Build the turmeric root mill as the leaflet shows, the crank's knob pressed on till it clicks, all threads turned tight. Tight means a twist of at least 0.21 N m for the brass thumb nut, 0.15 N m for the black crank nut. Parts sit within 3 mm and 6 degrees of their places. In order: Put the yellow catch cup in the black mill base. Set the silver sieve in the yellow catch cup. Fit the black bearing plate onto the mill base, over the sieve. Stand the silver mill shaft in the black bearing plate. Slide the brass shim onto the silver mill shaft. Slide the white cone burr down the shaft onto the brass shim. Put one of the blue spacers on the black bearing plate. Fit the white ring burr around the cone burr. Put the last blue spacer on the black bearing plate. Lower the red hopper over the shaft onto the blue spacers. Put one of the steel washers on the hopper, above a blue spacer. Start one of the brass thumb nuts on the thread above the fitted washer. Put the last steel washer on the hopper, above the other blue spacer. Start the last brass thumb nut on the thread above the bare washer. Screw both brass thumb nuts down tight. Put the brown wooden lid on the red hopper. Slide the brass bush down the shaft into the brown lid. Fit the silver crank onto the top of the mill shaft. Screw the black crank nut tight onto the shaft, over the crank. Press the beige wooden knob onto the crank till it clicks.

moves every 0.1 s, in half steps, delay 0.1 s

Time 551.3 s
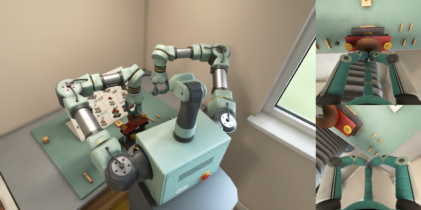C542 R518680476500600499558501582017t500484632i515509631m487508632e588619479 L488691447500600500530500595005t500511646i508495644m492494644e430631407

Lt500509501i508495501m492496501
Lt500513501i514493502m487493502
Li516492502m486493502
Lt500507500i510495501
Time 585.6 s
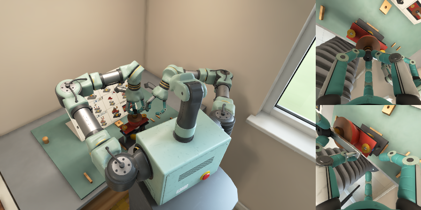C542 R509701463458582460559557557055t500464637i530518637m469518637e604656481 L488686447500600500479500598018t500516646i515492645m485492646e430631407

L501496496502634499500
L501496496502634499500t500481489i477513484m528514481
L499496498502634499500
L499496498502636499500
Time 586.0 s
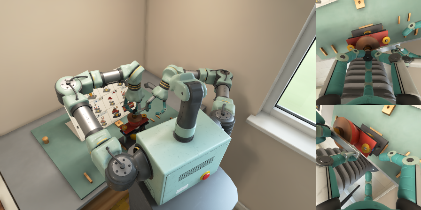C542 R509701463458582460559557557055t500465637i530518637m469518637e604656481 L488686447500600500557500582018t500516646i515492645m485492646e430627407

L499496496502636499500i477513485
Rt500500499 L499496496500636500500
L499496496502636499500
L499496496502634499500
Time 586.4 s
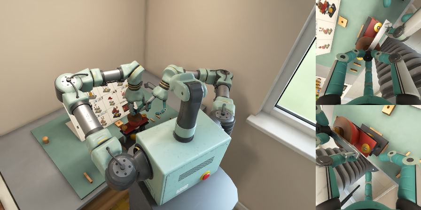C542 R509701463458582460559557557055t500465637i530518637m469518637e604656481 L488686447500600500599500514018t500516646i515492645m485492646e431623406

L499496496502634499500
Rt500499500 L499496496502634501500
L501496496502636501500
L501496498502636499500e504494501
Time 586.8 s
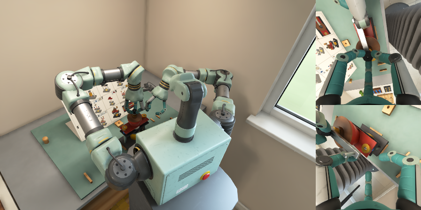C542 R509701463458582460559557557055t500464636i530518637m469518637e604656481 L487686447500600500578500438018t500515645i515492645m485492646e432620405

Rt500500501 L501496498500636500500i476513484m529514480
L499496498500628500500
Rt500500501 L499496496500590500500
L499496496500546500500
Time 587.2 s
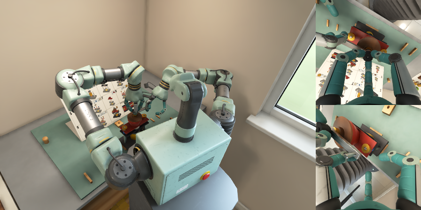C542 R509701463458582460559557557055t500464637i530518637m469518637e604655481 L488686447500600500510500400018t500515645i515492645m485492646e432618405

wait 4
Rt500500499
Li475512485
hold
hold
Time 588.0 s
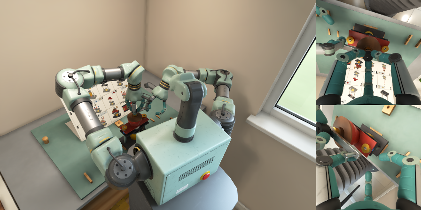C542 R509701463458582460559557557055t500464637i530518637m469518637e604655481 L488686447500600500498500400018t500515645i515492645m485491646e433617404

L499496498502494499500t500490495i487506493m516508491
L499496498502488499500t500501500i500501500m501500500
L499496498500480500500t500502500i501500500m499499500
L501498496500470500500t500502500i502499500m498499500
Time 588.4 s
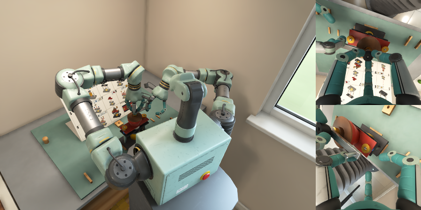C542 R509701463458582460559557557055t500464637i530518637m469518637e604655481 L488686447500600501503501400021t500517646i517492646m484491647e433617404

L501498496499436498500t500502499i502498499m497498499
L501498496499400498500t500506500i505496500m495497500
L499498496499374498500
L497498497500366500500t500505501
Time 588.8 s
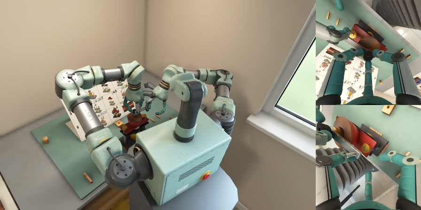C542 R509701463458582460559557557055t500464637i530518637m469518637e604655481 L488686447501600500544500410030t500522646i520489646m480488646e432618404

L497498497500364500500e498520507
L499496496498362501500
L499498498498362499500
L501498498499362498500t500501500
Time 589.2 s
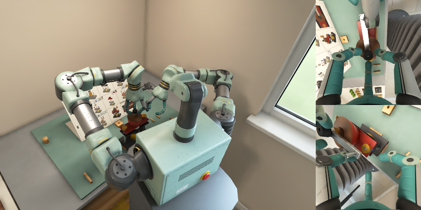C542 R509701463458582460559557557055t500464637i530518637m469518637e604656481 L488686447500600500596500471035t500525646i522488646m478487647e431621405

L499498496500364500500
L499496496500364500500
L499496496500364500500e496526507
L499498496500362500500
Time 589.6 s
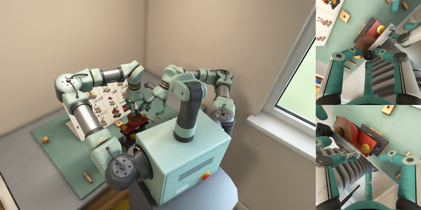C542 R509701463458582460559557557055t500464637i530518637m469518637e604656481 L488686447501600500586499551036t500526646i522488646m478487647e431623406

L501498496500364500500
L499500496498364499500
L499498498499364498500
L499498498498362501500
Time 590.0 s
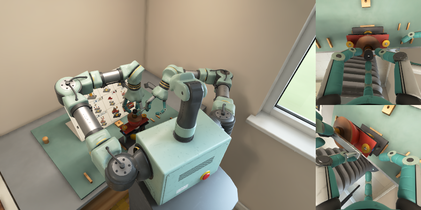C542 R509701463458582460559557557055t500464637i530518637m469518637e604655481 L488686447501600500521500598036t500526646i522488646m478487647e430628407

L499496498500362500500
L501498496498364501500
L501498496500364500500
L499498496500364500500e500536508
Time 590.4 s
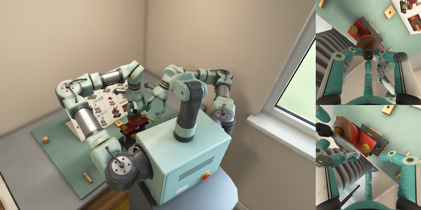C542 R509701463458582460559557557055t500464637i530518637m469518637e604655481 L488686447500600500442500581036t500526646i522488646m478487647e430632408

L499498498500362500500
L499498496499362498500
L499498496499364498500
L499498496500364500500
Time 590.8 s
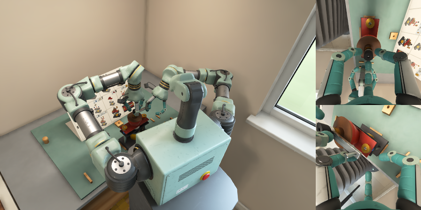C542 R509701463458582460559557557055t500464637i530518637m469518637e604656481 L488686448500600500401500511036t500526646i522488646m478487647e430638409

L499498496498364501500
L501498498498370501500
L499498498499410498500
L499498498500454500500
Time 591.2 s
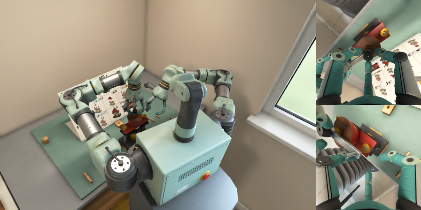C542 R509701463458582460559557557055t500464637i530518637m469518637e604656481 L488686447500600500423500436036t500526646i522488646m478487647e430643410

hold
hold
hold
L501498496502502499500t500496500i496502500m504503500
L501498496502506499500
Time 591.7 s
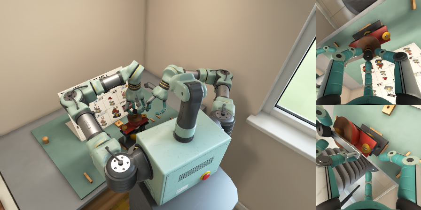C542 R509701463458582460559557557055t500464637i530518637m469518637e604656481 L488686448500600500431500428035t500526646i522488646m478487647e431645411

L499498496500510500500t500496500m505503500
L499496496500516500500t500496500i496502500m505502500
L499496498500526500500t500496500i496502500m505502500
L499498498500540500500t500496500i496502500m505503500
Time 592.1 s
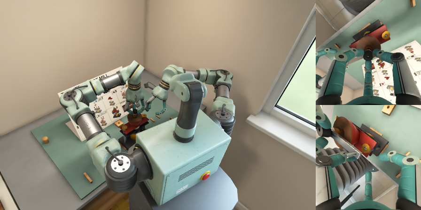C542 R509701463458582460559557557055t500464637i530518637m469518637e604656481 L488686447500600500426500433024t500520646i518490646m483491647e430644410

L499498496500572500500t500496500i498501500m501500499e497488497
L499498496500604500500t500496498i494504497m507503496
L501498496502628499500t500488494i484511490m518508490
L499498496502634499500t500481489i475516482m527513482
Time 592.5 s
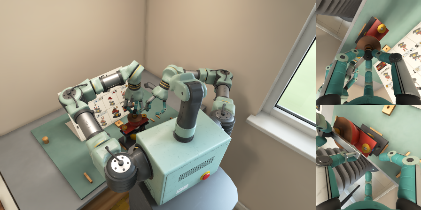C542 R509701463458582460559557557055t500464637i530518637m469518637e604656481 L488686447500600500404500473020t500518646i516490647m485493646e430642410

L499496496502636499500t500480489i474517481m528513481
L499496496502636499500
Rt500500501 L499496496502636501500
L499496496502634501500m527511482e503478497
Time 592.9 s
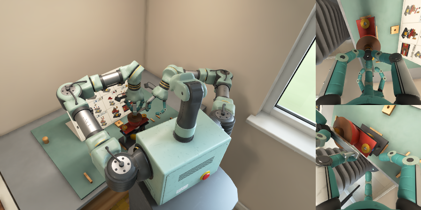C542 R509701463458582460559557557055t500464637i530518637m469518637e604656481 L488686447501600500415501552017t500516645i515491646m486494646e429636408

L499496496502634501500
Rt500501500 L499496498500636500500
L499496498500636500500
L499496498500636500500
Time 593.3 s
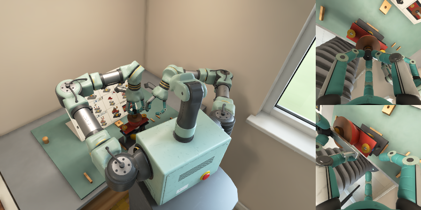C542 R509701463458582460559557557055t500464637i530518637m469518637e604656481 L488686448500600500480500598017t500516645i515491646m486494646e430631407

L501496496502636499500m528510482
L501494496502636499500
L499496496502636499500
L499496496502636499500
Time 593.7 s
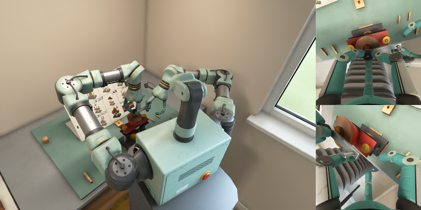C542 R509701463458582460559557557055t500465637i530518637m469518637e604656481 L488686447500600500558500581017t500516645i515491646m486494646e430626406

L499496496502636499500
L501496496502634499500
L499496498502634499500
Rt500499499 L501496498502636499500i475517482m528509483
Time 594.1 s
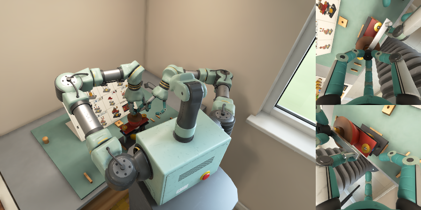C542 R509701463458582460559557557055t500465637i530518637m469518637e604656481 L488686447500600500599500513017t500516645i515491646m486493646e431622405

L499496498502636499500
Rt500499500 L499496496500636500500
L499498498500636500500
L501496498502636499500e502498501
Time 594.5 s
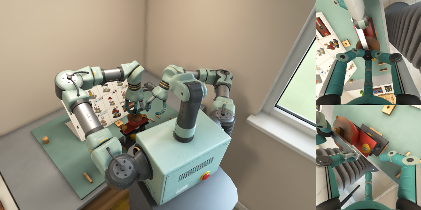C542 R509701463458582460559557557055t500464637i530518637m469518637e604656481 L487686447500600500577500436017t500516645i516491646m487493646e432619405

L501496498502636499500
L501496496502628499500
L501498496500590500500
L501498496500546500500
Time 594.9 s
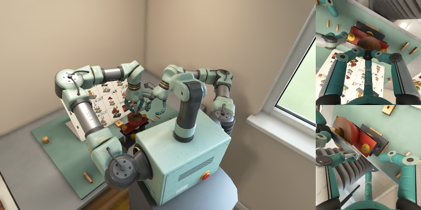C542 R509701463458582460559557557055t500464637i530518637m469518637e604655481 L487686447500600500508500400017t500516645i516492646m487493646e432618404

hold
hold
hold
Rt500501500 L501496498500494500500t500490495i485509492m514505493
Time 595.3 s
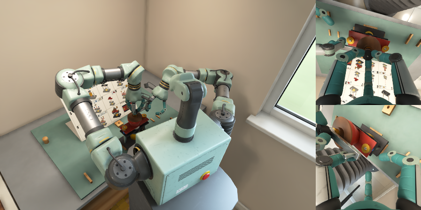C542 R509701463458582460559557557055t500464637i530518637m469518637e604656481 L488686447500600500497500400017t500516645i516492646m487493646e433617404

L501498498500488500500t500501500i499500500m501500500
L501498498500480500500t500501500i501499500m499499500
L501498496500468500500t500502500i502499500m498499500
L499498496500436500500t500503499i503498499m498498499
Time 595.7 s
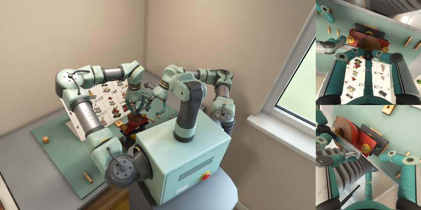C542 R509701463458582460559557557055t500465637i530518637m469518637e604655481 L488686447500600500504500400022t500519646i518491647m485492646e433617405

L499498496500400500500t500506500i505497500m494496500
L499498496499374498500t500506500i504497500m493496500
L499498496499364498500t500504501
L499498496500362500500
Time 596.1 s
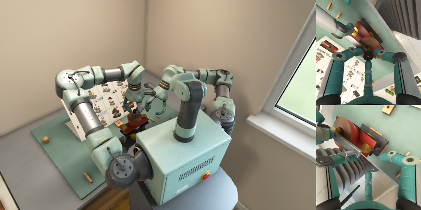C542 R509701463458582460559557557055t500465637i530518637m469518637e604656481 L488686447500600500559500420034t500525646i522488646m479488646e432619405

L499498496500362500500
L499498498500362500500
L499498498500362500500
L499496498500362500500e495524505
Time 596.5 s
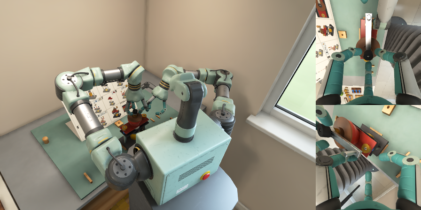C542 R509701463458582460559557557055t500465637i530518637m469518637e603655481 L488686447500600500600500490036t500526646i523487646m477487646e431621405

L499496496500364500500
L499498496499364498500
L499498496499364498500
L499498496500362500500
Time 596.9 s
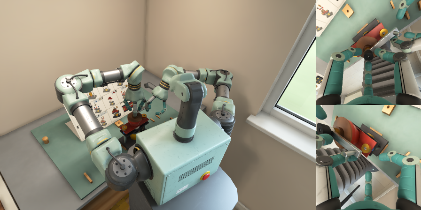C542 R509701463458582460559557557055t500465637i530518637m469518637e604656481 L488686447501600500575499567036t500526646i523487646m477487646e431625406

L499498496498362501500
L501498496498362501500
L499498498500362500500e498530509
L499498496500362500500
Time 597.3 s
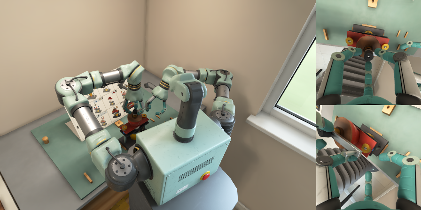C542 R509701463458582460559557557055t500465637i530518637m469518637e604656481 L488686447500600500500500600036t500526646i523487646m477487646e430628407

L499498496500364500500
L499498496499364498500
L499498498499364498500
L501498498499362498500
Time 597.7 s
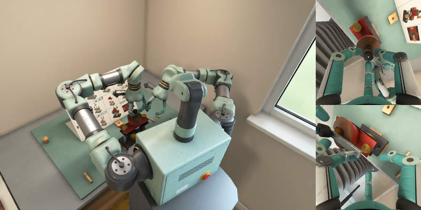C542 R509701463458582460559557557055t500465637i530518637m469518637e604656481 L488686447501600500427500568036t500526646i523487646m477487646e430633408

L499498496498362501500
L499498496498362501500e505538511
L499496496498362501500
L501498498500362500500
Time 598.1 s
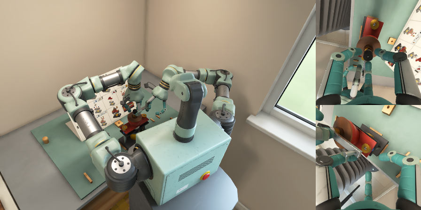C542 R509701463458582460559557557055t500465637i530518637m469518637e604656481 L488686447500600500400500491036t500526646i523487646m477487646e430638409

L499498496500370500500
L499498496500410500500
L499498496
L499498498500488500500
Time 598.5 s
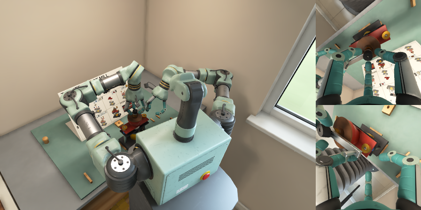C542 R509701463458582460559557557055t500465637i530518637m469518637e604655481 L488686447500600500429500429036t500526646i523487646m477487646e430644410

hold
hold
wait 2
L501496496502502499500t500495500i496502500m504502500
L501496496502506499500
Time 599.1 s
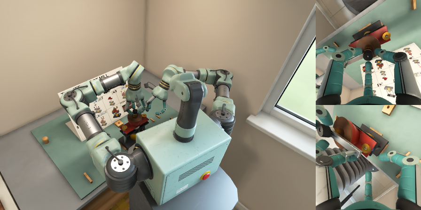C542 R509701463458582460559557557055t500465637i530518637m469518637e604655481 L488686448500600500431500428036t500525646i523487646m477487646e430645411

L499496496500510500500t500495500
L499498496500516500500t500495500i496502500m504502500
L499498498500526500500t500496500i496502500
L499498498500540500500t500495500m504502500
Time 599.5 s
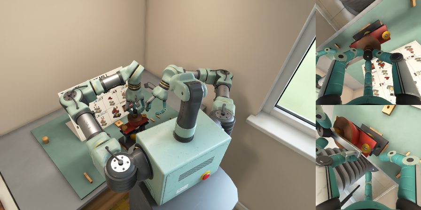C542 R509701463458582460559557557055t500465637i530518637m469518637e604655481 L488686447500600500426500433025t500519646i518490646m482489646e430644410

L499498496500572500500t500501500i496502500m504502500
L499498496500604500500t500496498i496503498m504502498
L501498496502628499500t500488494i486509492m515508492
L499498496502634499500t500480489i479514485m523513485
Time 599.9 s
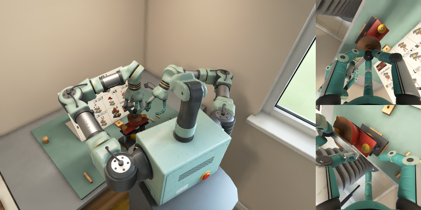C542 R509701463458582460559557557055t500465637i530518637m469518637e604655481 L488686447500600500404500473021t500518647i515490646m484491646e430641410

L499496496502636499500t500484492i484512489m518510489e498476494
Rt500499500 L499496496502636499500t500483491i483513489m519511488
L499496496502636499500t500484492i485512490m517510489
L499496496502634501500t500482491i483514488m520512487
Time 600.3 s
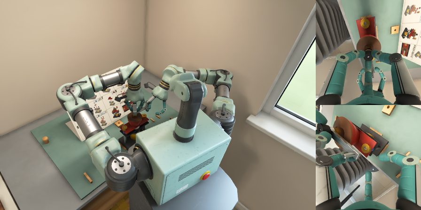C542 R509701463458582460559557557055t500464637i530518637m469518637e604656481 L488687447501600500415501552018t500517646i513490645m485491646e429636409

L499496496502634501500t500480489i480516486m522513485
L501496496502636501500t500478488i478517484m525515483
L501496496500636500500t500480489i481516486m522513485
L499496496500636500500t500478488i479517484m524515483
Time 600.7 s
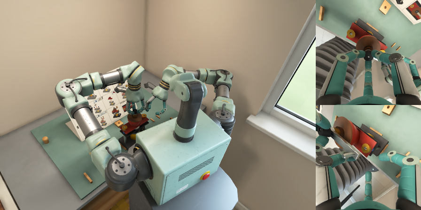C542 R509701463458582460559557557055t500464637i530518637m469518637e604656481 L488687447500600501480500598018t500517646i513491645m485491646e430630407

L499496498500636500500
L499496498502636499500t500480489i481516486m521513485
L499496498502636499500t500478488i479517484m524515483
L499496496502636499500
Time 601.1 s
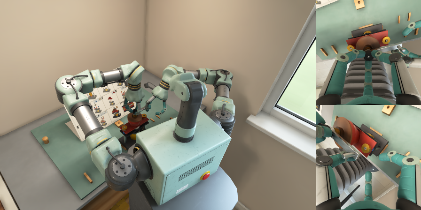C542 R509701463458582460559557557055t500464637i530518637m469518637e604656481 L488687448500600500558500581018t500517646i514491645m486491645e431626406

L499496496502636499500t500480489i481516486m521513486
Rt500501500 L501496496502636499500t500478488i479517485m523515484e504490499
L501496496502636499500t500483491i485514490m517511489
L499496496501636502500
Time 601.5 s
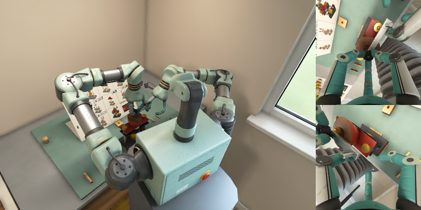C542 R509701463458582460559557557055t500464637i530518637m469518637e604656481 L488687448501600500599499513018t500517646i514491645m486491645e431622405

L499496496501636502500t500484492i486514491m516511491
L499496496500636500500t500482491i485514489m517512489
L501496496502636499500t500483492i486514490m515511491
L499496496502636499500t500482491i484514489m516512489
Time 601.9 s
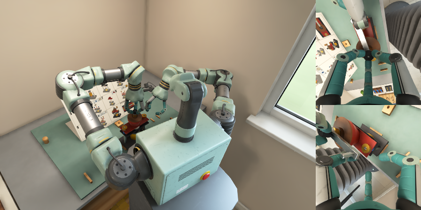C542 R509701463458582460559557557055t500464637i530518637m469518637e604656481 L488687447500600500577500436018t500517646i515492646m486491645e432619405

L499496496502636499500t500483491i486514490m515511490
L499496496500628500500
L499496498500590500500
hold
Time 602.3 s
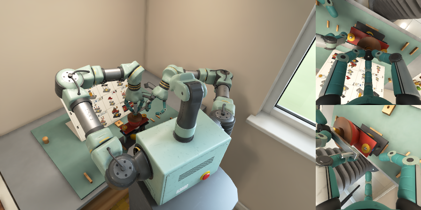C542 R509701463458582460559557557055t500465637i530518637m469518637e604656481 L488687447501600500508500400018t500517646i515492646m486492645e432617404

hold
Rt500499500
hold
Lt500487494i489510493m511509494
L501496496500494500500t500495498i496504498m504503498
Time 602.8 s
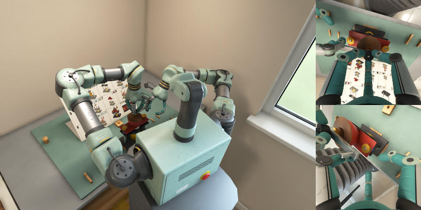C542 R509701463458582460559557557055t500464637i530518637m469518637e604656481 L488686448501600500497500400018t500517646i515492646m486492645e433617404

L501498496500488500500t500501500i501500500m499500500
L499498496500480500500t500502500i502499500m498499500
L499498496500470500500t500503500i503499500m498499500
L499498496500436500500t500504500i503498500m497498500
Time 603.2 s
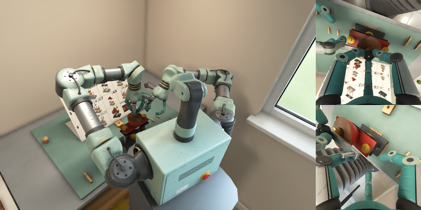C542 R509701463458582460559557557055t500464637i530518637m469518637e604656481 L488687448500600500505500400023t500520647i517491646m484490646e433617404

L499498496500400500500t500505500i505497500m495497500
L499498496500374500500e493520504
L499498496500366500500m497498501
L499498496500364500500t500501500m498499501
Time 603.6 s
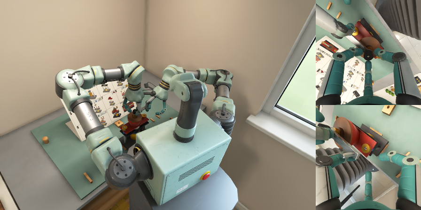C542 R509701463458582460559557557055t500464637i530518637m469518637e604656481 L488686447500600500559500419033t500525647i521488646m479488646e432618405

L499498496500362500500
L499498496500362500500
L499498496499362498500
L499496498499362498500
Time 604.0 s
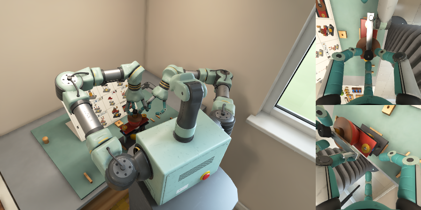C542 R509701463458582460559557557055t500464637i530518637m469518637e604656481 L488687447500600500599500490035t500526647i522488646m478487647e432621405

L499498498500362500500
L499498496500362500500
L501498496500364500500e496528507
L499498496500364500500
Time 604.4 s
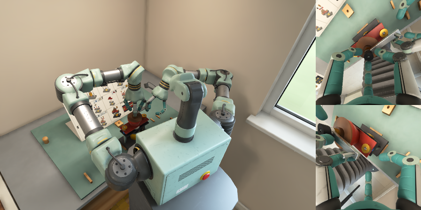C542 R509701463458582460559557557055t500464637i530518637m469518637e604656481 L488687447500600500574499567035t500526647i522488646m478487647e431624406

L499498498499364498500
L499498496499362498500
L499496496499362498500
L501498496498362501500
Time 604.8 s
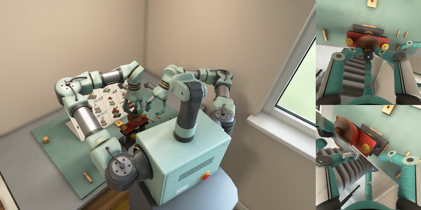C542 R509701463458582460559557557055t500464637i530518637m469518637e604656481 L488686447501600501501499600035t500526647i522488646m478487647e430628407

L501498498498362501500
L501498498498362501500
L499498496500364500500e498534507
L499498496500364500500
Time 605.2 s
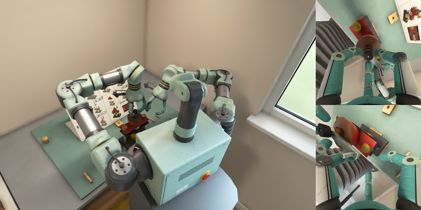C542 R509701463458582460559557557055t500464637i530518637m469518637e604656481 L488686448500600500426500568035t500526647i522488646m478487647e430632408

L499498496500364500500
L499498496499362498500
L499498498499362498500
L499498496499362498500
